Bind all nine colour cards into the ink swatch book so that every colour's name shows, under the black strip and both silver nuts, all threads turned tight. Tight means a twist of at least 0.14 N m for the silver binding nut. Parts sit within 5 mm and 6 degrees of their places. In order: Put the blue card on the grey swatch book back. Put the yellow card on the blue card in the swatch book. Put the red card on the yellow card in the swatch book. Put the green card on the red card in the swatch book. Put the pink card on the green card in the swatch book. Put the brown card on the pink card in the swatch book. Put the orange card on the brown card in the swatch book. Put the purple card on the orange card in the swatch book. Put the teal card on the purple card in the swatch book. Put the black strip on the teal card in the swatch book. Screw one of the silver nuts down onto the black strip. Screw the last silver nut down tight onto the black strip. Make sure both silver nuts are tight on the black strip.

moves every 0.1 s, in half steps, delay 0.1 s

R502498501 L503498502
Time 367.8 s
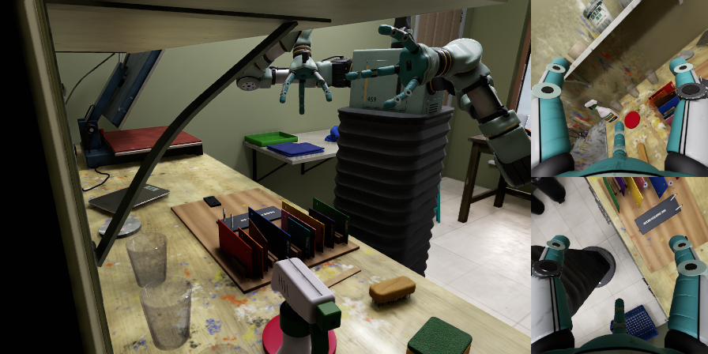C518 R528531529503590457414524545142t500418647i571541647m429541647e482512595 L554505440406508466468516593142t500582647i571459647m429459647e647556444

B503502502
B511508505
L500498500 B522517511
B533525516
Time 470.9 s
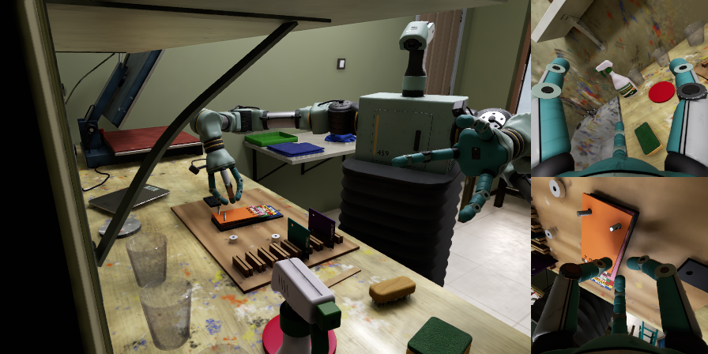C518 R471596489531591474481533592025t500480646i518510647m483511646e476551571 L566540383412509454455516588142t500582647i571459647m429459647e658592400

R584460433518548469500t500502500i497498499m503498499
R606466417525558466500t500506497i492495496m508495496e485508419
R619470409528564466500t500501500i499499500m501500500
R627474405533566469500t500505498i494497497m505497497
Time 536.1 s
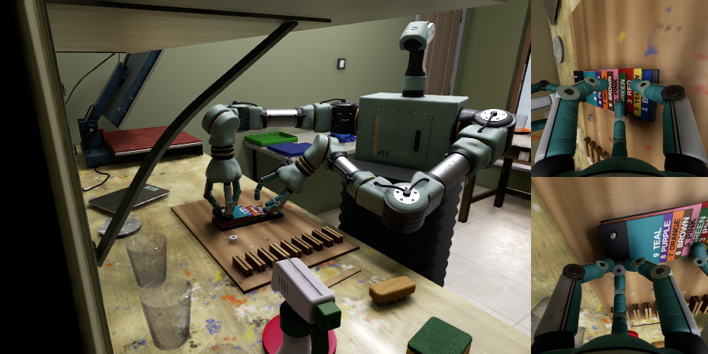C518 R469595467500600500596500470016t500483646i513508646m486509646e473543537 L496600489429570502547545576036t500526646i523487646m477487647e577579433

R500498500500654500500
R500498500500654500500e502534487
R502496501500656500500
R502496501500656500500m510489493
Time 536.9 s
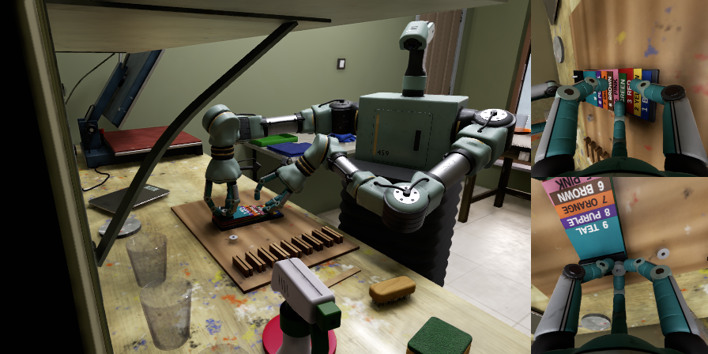C518 R469596466500600500469500405016t500483646i513508646m486507646e473553535 L496600489429570503547545576036t500526646i523487646m477487647e577579433

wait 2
Ri489493494m512491493
Rt500508496i491494495m510492494 Lm488504502
Rt500503499i496497498m504497498
R502496501500496500500t500499500i501500500m499500500
R502496501500488500500t500498500i502501500m498501500
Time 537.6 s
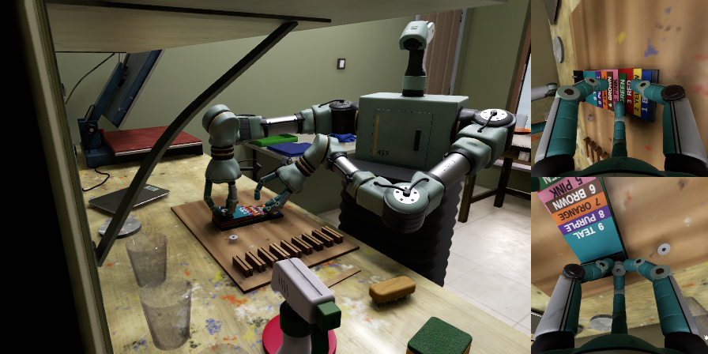C518 R469595467500600500464500407016t500483646i513508646m486508646e473554535 L496600489429570503547545576036t500525646i523487646m477487646e577579433

R502496501500478500500t500497500i503502500m497501500 Lm488504503
R502496501502442501500t500496500i503502500m497501500
R502498501502402501500t500498500
R501498498500366500500t500499500i503501500m498501500
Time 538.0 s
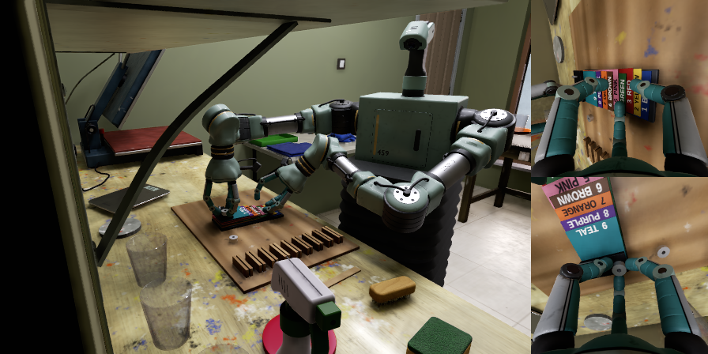C518 R469595467500600500475500403023t500480646i516510646m483509647e473553535 L496600489429570502547545576036t500525646i523487646m477487646e577579433

R502500501500350500500i502501500m499501500
R500498500500344500500t500499500i502501500m499501500
R502498501500342500500
R503498500500342500500
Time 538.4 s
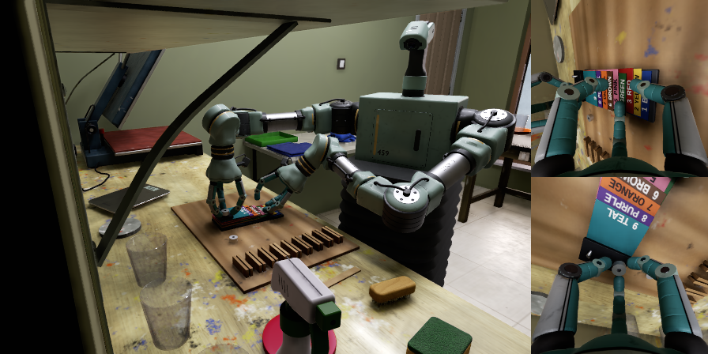C518 R469595467500600500548500412027t500478646i518511647m481510647e473548536 L496600489429570502547545576036t500526646i523487646m477487646e577579433

R503498500500342500500m500501500
R503498500500342500500
R502498501500340500500 Lm488504503
R502498501500340500500
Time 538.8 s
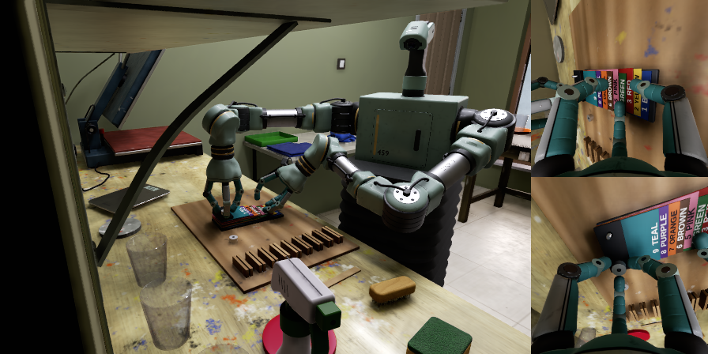C518 R469595467500600500598500480028t500478646i519511647m481511647e473543537 L496600489429570502547545576036t500526646i523487646m477487646e577579433

R500498500500340500500
R500498500500342500500
R501498498500342500500
R503498500500342500500
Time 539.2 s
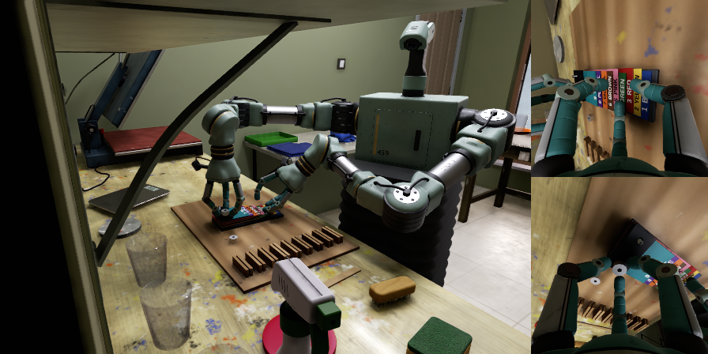C518 R469595467500600500578500562028t500478646i519511647m481511647e473539537 L496600489428570502547545576036t500526646i523487646m477487647e577579433

R503498500500342500500
R502498501500340500500
R502498501500340500500 Lm487503502
R502498501500340500500
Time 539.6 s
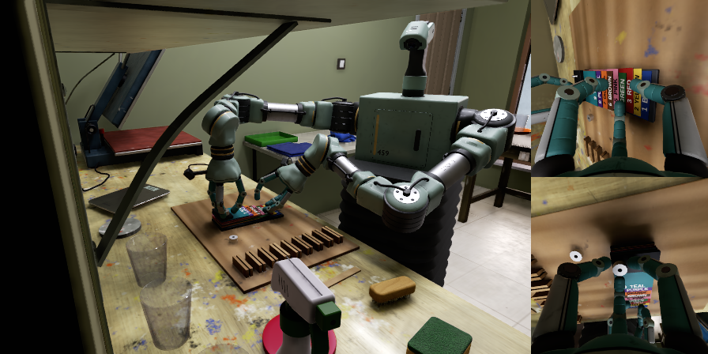C518 R469595467500600500504500600028t500478646i519511647m481511647e473535537 L496600489428570502547545576036t500526646i523487646m477487647e577579433

R500498500500342500500
R500498500500342500500
R501498498500342500500
R502498501500342500500
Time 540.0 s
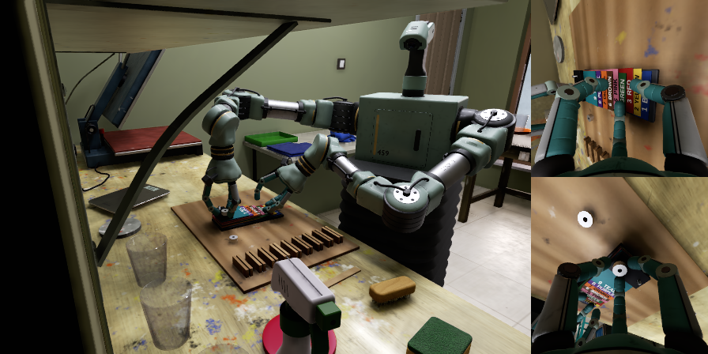C518 R469595467500600500426500567028t500478646i519511647m481511647e474532537 L496600489429570502547545576036t500526646i523487646m477487647e577579433

R503498500500342500500
R502498501500342500500
R503498500500344500500
R502498501500380500500
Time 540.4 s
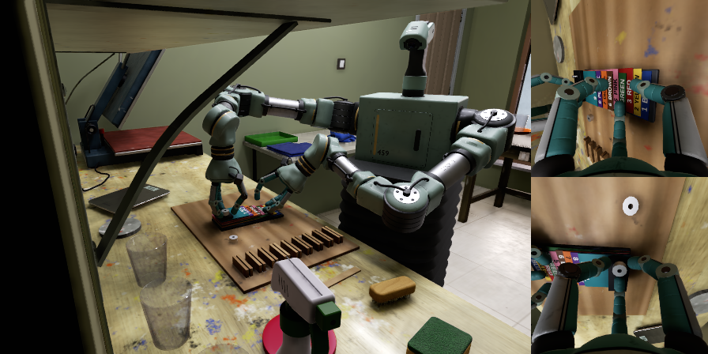C518 R469595467500600500401500488028t500478646i519511647m481511647e474529536 L496600489429570502547545576036t500526646i523487646m477487647e577579433

R501498498500426500500
hold
Lm487502502
R502498501
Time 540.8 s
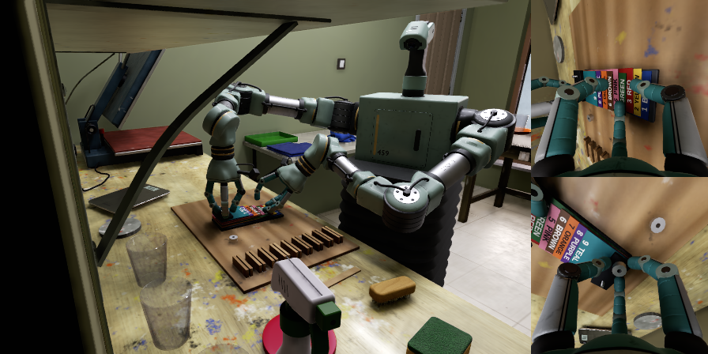C518 R469595467500600500421500439028t500478646i519511647m481511647e474528536 L496600489429570502547545576036t500526646i523487646m477487647e577579433

hold
R502498501500502500500t500504500i496497500m505497500
R500496500500504500500
R500496500500510500500t500504500i496497500
R500498500500522500500t500504500i495498500m504498500
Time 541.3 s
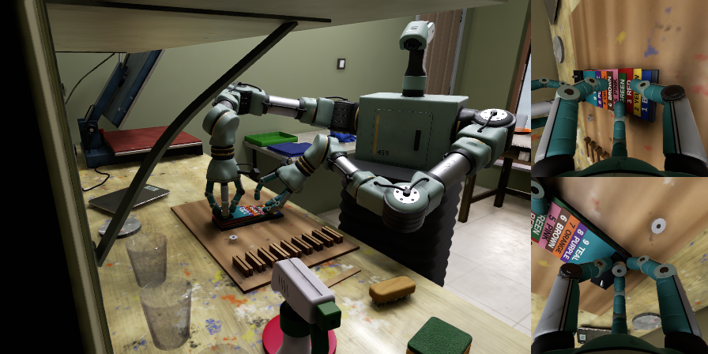C518 R469595467500600500421500439023t500480646i517510647m484510647e474528536 L496600489429570502547545576036t500525646i523487646m477487646e577579433

R502498501500544500500t500501500i499500499m502499499 Lm487502503
R502498501500584500500t500504498i494497497m507496497
R502498501500620500500t500508496i489494494m511493494
R503498500500644500500t500509496i488493494m511492493
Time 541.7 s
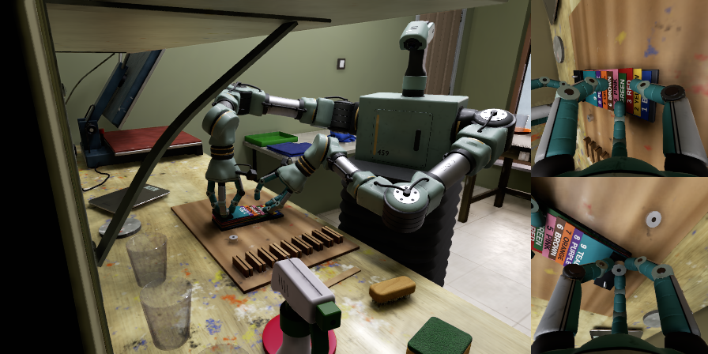C518 R469595467500600500410500456018t500482646i515508646m486509647e474528537 L496600489429570502547545576036t500525646i523487646m477487646e577579433

R503498500500654500500t500506497i491495496m507493495
R503498500500656500500t500507497i491495495m508492495
R503498500500658500500t500508496i489494494m510491494
R503498500500658500500t500509496i488493494m511490493
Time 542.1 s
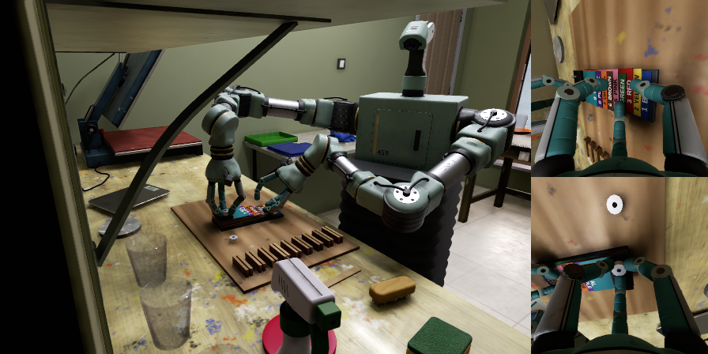C518 R469595467500600500406500534016t500483646i514508646m487509646e474531537 L496600489429570502547545576036t500525646i523487646m477487646e577579433

R503498500500658500500
R503496500500658500500
R503496500500658500500 Lm486502503
R501498498500658500500
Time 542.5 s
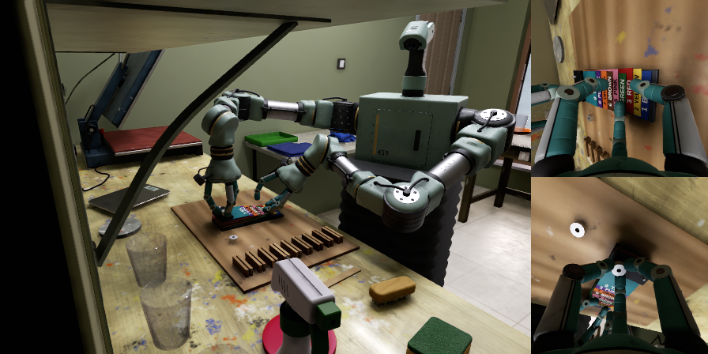C518 R469596467500600500465500594015t500483646i513508646m487509646e473534537 L496600489429570502547545576036t500525646i523487646m477487646e577579433

R501498498500658500500
R501498498500658500500e498530496
R501498498502658501500
R501498498502658501500
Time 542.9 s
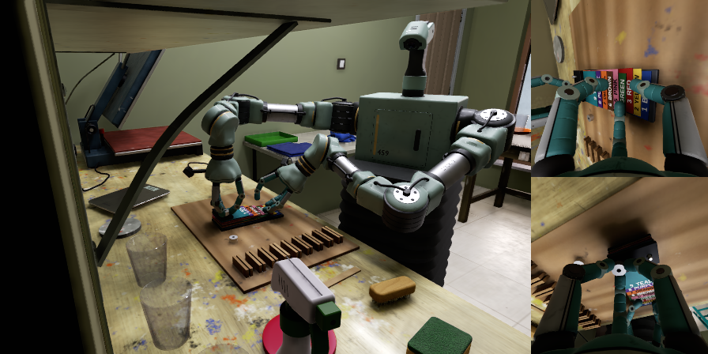C518 R469596467501600500548500588015t500483646i513508646m487509646e473537537 L496600489428570502547545576036t500525646i523487646m477487647e577579433

R501496498502658501500 Lt500511503
R501498498499658502500m510489493
R500498500499658502500
R500498500499658502500
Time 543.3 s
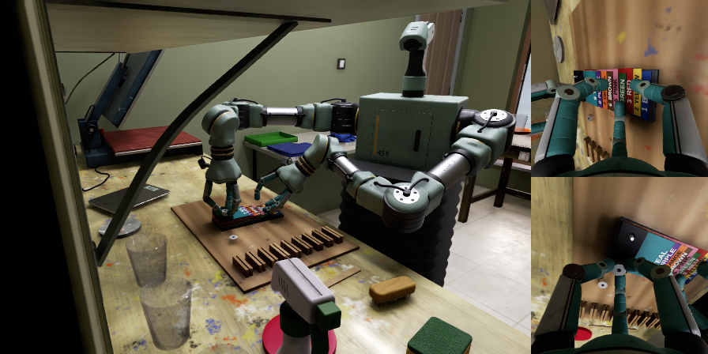C518 R469596467500600500598500520015t500483646i513508646m487509646e473542537 L496600489428570502547545576036t500525646i523487646m477487646e576579433

R500498500500658500500
R500498500500658500500
R500498500500658500500
R500498500500658500500
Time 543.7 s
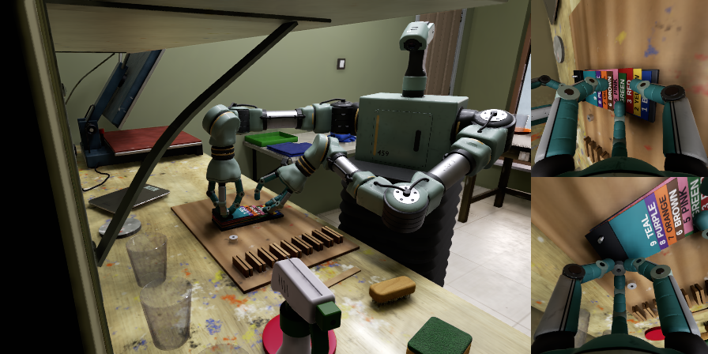C518 R469596467500600500579500439015t500483646i513508646m487508646e473546537 L496600489428570502547545576036t500526646i523487646m477487647e576579433

R500498500500658500500
R500498500500658500500
R502498501500640500500i490493493
R502496501500596500500
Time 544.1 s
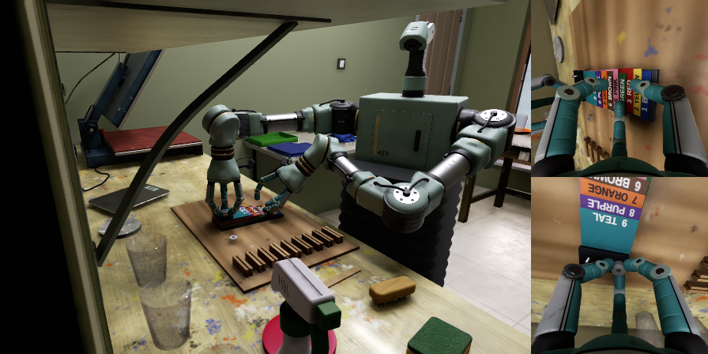C518 R469596466500600500505500400015t500483646i513508646m487508646e473551536 L496600489428570502547545576036t500526646i523487646m477487647e576579433

Rt500508496i492493495m509491494
Rt500509496i491493495m510490494
Rt500508496i492494495m508491494
Rt500509496i490493495m509490494
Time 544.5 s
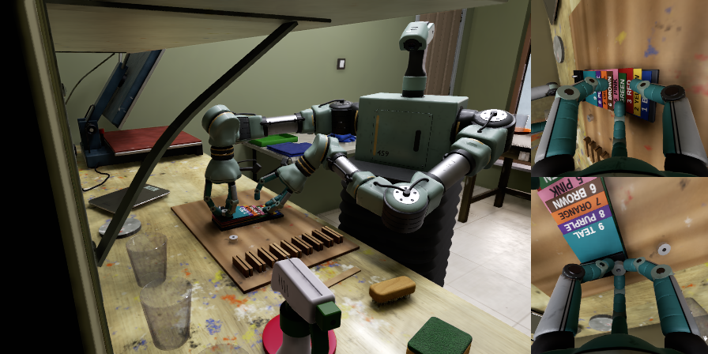C518 R469596466500600500464500407016t500483646i513507646m487508646e473553535 L496600489429570502547545576036t500526646i523487646m477487647e576579433

Rt500508496i491494495m509491494
Rt500503498i496497498m504496498
R502496501500496500500t500499500i501500500m499500500
R502496501501488498500t500498500i502501500m498501500
R502496501500478500500t500497500i503501500m497501500
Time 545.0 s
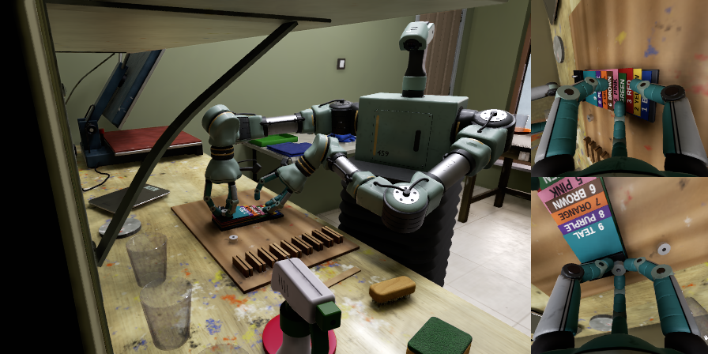C518 R469596467500600500465500406018t500482646i514508646m486509647e473553535 L496600489429570502547545576036t500526646i523487646m477487647e576579433

R502498501500442500500t500497500i503501500m497501500
R502498501500400500500t500498500
R502498501500366500500i502501500m498502500
R502498501500350500500i502502500m498501500
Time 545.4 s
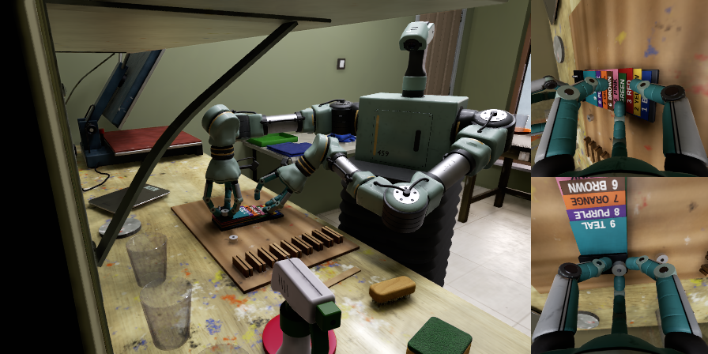C518 R469595467500600500498500400024t500479646i517509646m483510647e473551535 L496600489428570502547545576036t500525646i523487646m477487647e576579433

R500498500500344500500t500499500 Lm486501503
R502498501500342500500
R501498498500340500500t500499501
R503498500500340500500
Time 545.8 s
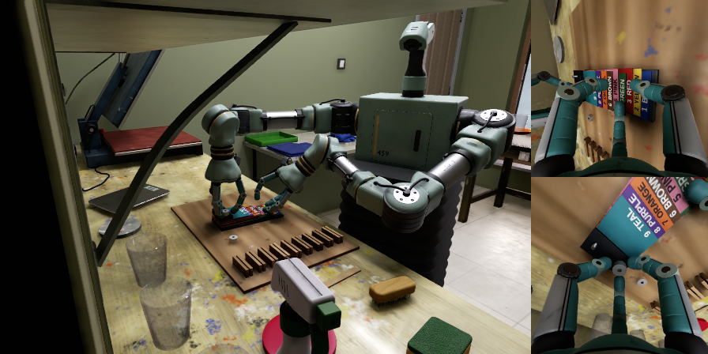C518 R469595467500600500574500432027t500478646i519511646m481511647e473546536 L496600489428570502547545576036t500525646i523487646m477487647e576579433

R503498500500340500500
R502498501500342500500
R500498500500342500500
R500498500500342500500
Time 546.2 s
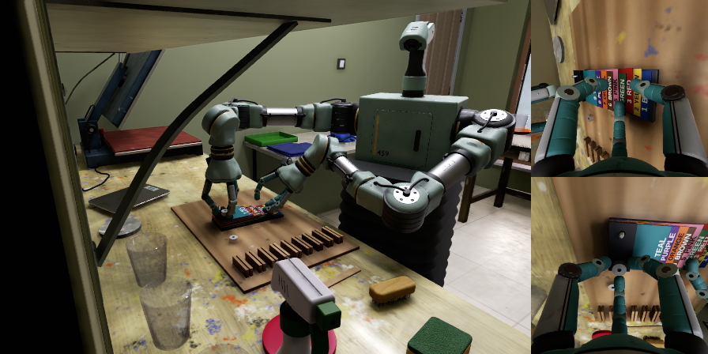C518 R469596467500600500599500513028t500478647i519511646m481511647e473542537 L496600489428570502547545576036t500525646i523487646m477487647e576579433

R502498501500340500500
R503498500500340500500
R503498500500340500500
R503498500500340500500
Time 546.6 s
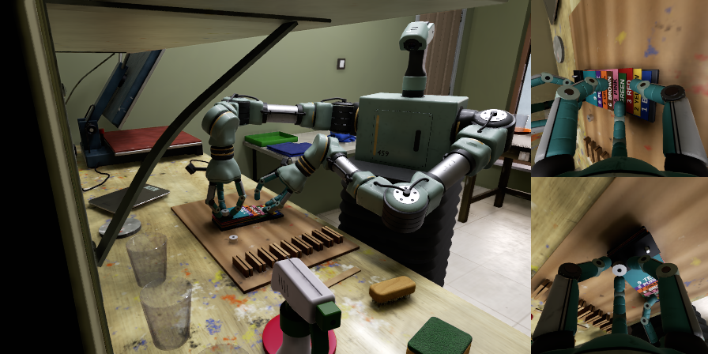C518 R469596467500600500554500584028t500478647i519511646m481511647e473538537 L496600489428570502547545576036t500525646i523487646m477487647e576579433

R502498501500340500500
R502498501500340500500 Lm485501503
R500498500500342500500
R501498498500342500500
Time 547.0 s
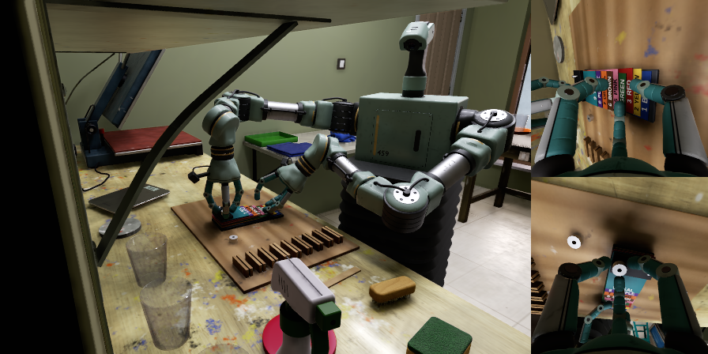C518 R469596467500600500470500595028t500478647i519511646m481511647e473534537 L496600489428570502547545576036t500525646i523487646m477487647e576579433

R500498500500342500500
R502498501501340498500
R502498501500340500500
R503498500500340500500
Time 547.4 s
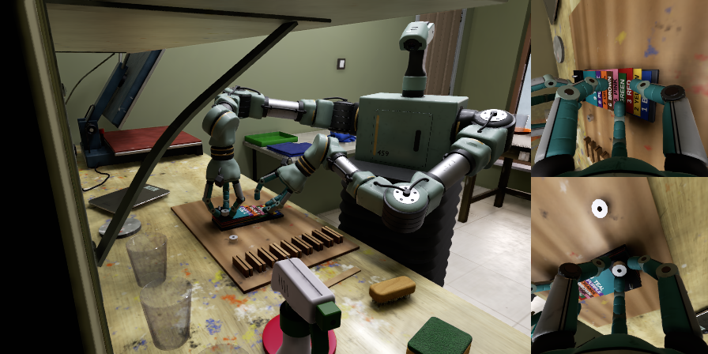C518 R469596467500600500408500539028t500478647i519511646m481511647e474531537 L496600489428570502547545576036t500525646i523487646m477487647e576579433

R502498501500342500500
R502498501500344500500
R500498500500380500500
R501498498501426498500
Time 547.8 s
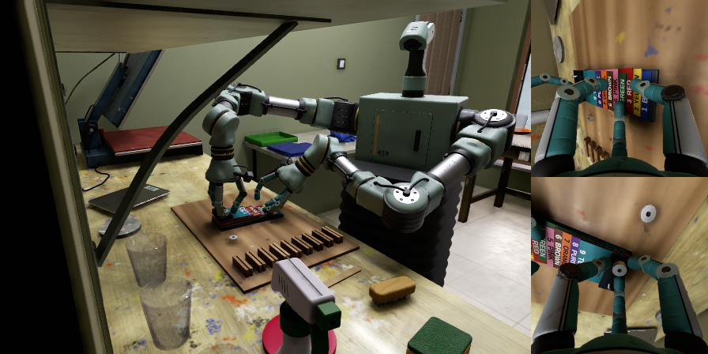C518 R469596467500600500410500456028t500478647i519511646m481511647e474528537 L496600489428570502547545576036t500525646i523487646m477487647e576579433

hold
Lt500512503
R502498501500498500500
hold
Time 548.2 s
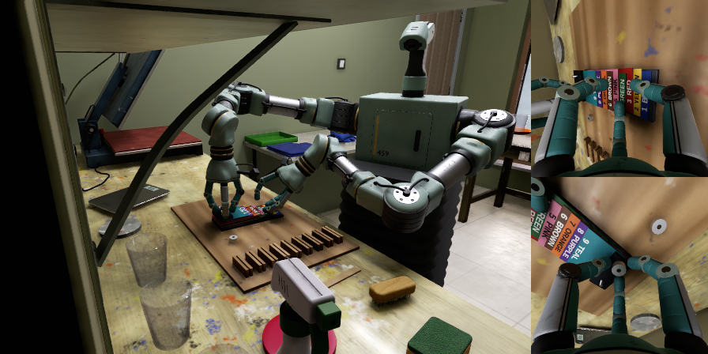C518 R469596467500600500422500437028t500478647i519511646m481511647e474527536 L496600489428570502547545576036t500526646i523487646m477487647e576579433

hold
R502498501500504500500t500506500i496498501m504498500
R503498500500508500500
R503498500500518500500t500506500i496498500m504498500
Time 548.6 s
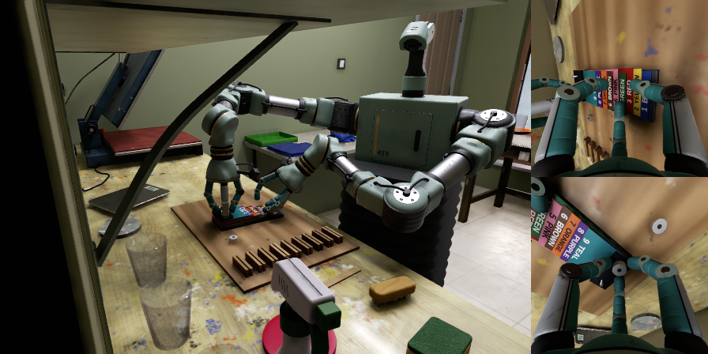C518 R469596467500600500422500438024t500480647i518510647m482510647e474527536 L496600489428570502547545576036t500526646i523487646m477487647e576579433

R503498500500534500500t500502500
R502498501500572500500t500504498i495497497m504498498
R502498501500610500500t500507496i491495495m508495495
R500498500500640500500t500509495i488494494m511492493
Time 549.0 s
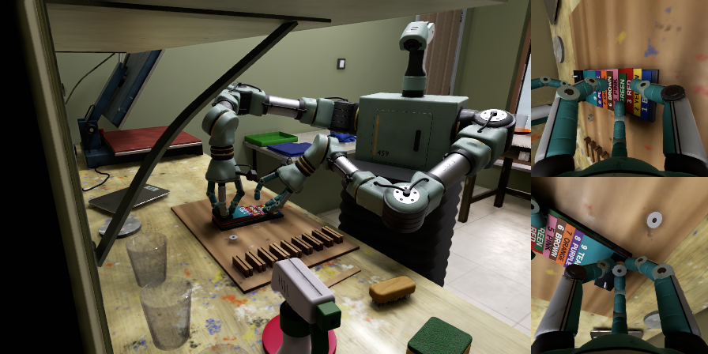C518 R469596467500600500409500457018t500484647i515508646m485510646e474528536 L496600489428570502547545576036t500526646i523487646m477487647e576579433

R500498500500652500500m510492494
R502496501502658501500t500509496i488494494
R502496501502658501500i488494494m511491494
R502496501502660501500
